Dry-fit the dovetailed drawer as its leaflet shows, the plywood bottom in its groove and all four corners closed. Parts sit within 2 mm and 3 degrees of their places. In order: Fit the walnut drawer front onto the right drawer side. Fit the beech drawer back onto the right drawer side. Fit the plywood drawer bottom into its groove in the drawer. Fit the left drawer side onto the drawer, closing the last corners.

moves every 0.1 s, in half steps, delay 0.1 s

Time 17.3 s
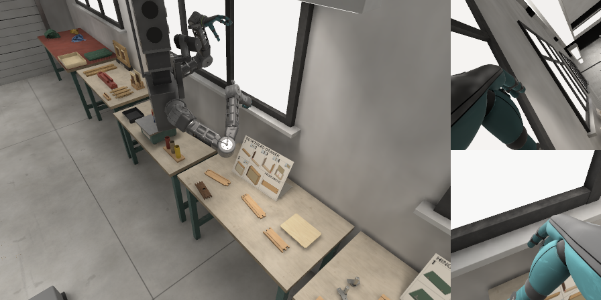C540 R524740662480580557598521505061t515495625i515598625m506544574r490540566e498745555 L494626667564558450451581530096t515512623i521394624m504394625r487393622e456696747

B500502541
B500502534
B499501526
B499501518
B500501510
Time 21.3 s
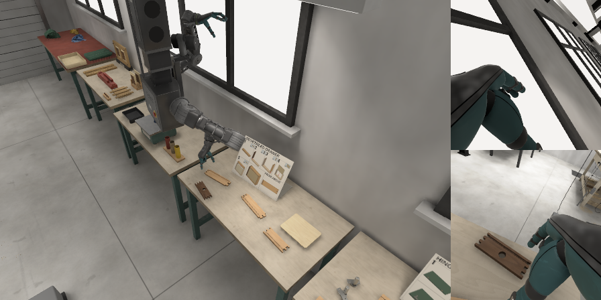C540 R461836614520596482422505438061t515495624i515598625m506544574r490540566e508751572 L489626683571558461446581522096t515512623i521394624m504394625r487393622e438696755

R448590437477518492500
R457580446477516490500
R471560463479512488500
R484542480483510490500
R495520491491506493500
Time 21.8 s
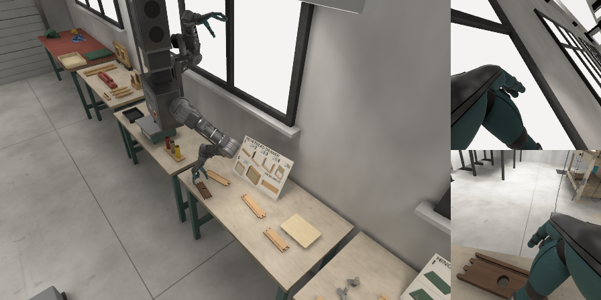C540 R449857599523588459413500450061t515495625i515598625m506544574r490540566e500765576 L489626683571558461446581522096t515512623i521394624m504394625r487393622e438696755

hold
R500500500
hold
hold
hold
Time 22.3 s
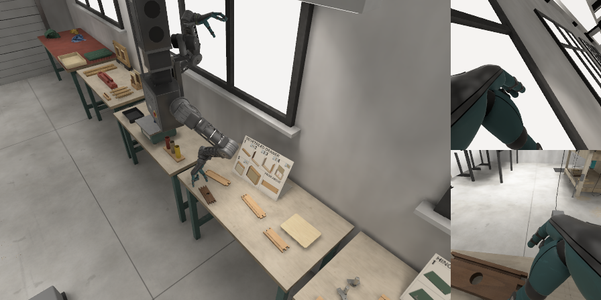C540 R449860597525586455412500452061t515495624i515598625m506544574r490540566e499767577 L489626683571558461446581522096t515512623i521394624m504394625r487393622e438696755

R511500487
R525500472
R540502453
R545504450
R538510455
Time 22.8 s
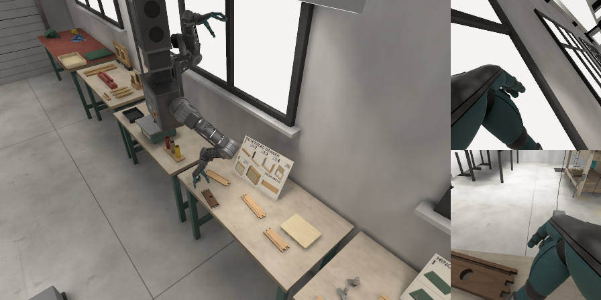C540 R453860593525586455412500452061t515495624i515598625m506544574r490540566e500764573 L489626683571558461446581522096t515512623i521394624m504394625r487393622e438696755

R525512470
R511508487
hold
hold
R512498483494502495500
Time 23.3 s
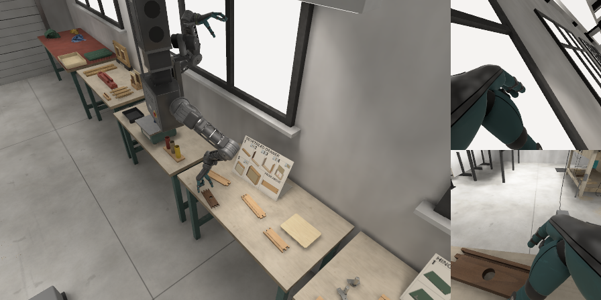C540 R459862586525586455412500452061t515495624i515598625m506544574r490540566e500761568 L489626683571558461446581522096t515512623i521394624m504394625r487393622e438696755

R523496468491504493500
R528500460496502498500
R521504468506498505500
R512504479507496507500
hold
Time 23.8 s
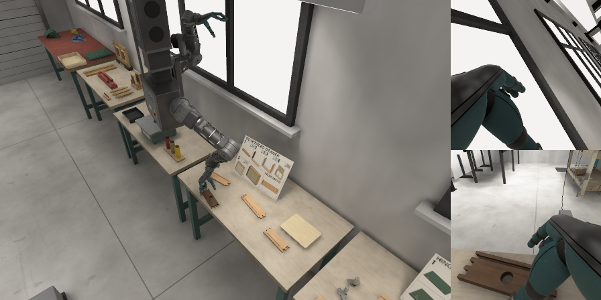C540 R464862579525585454412500453061t515495624i515598625m506544574r490540566e500758563 L489626683571558461446581522096t515512623i521394624m504394625r487393622e438696755

hold
hold
R500502500t500505500i500495500
R500506498
R502510498i500495500
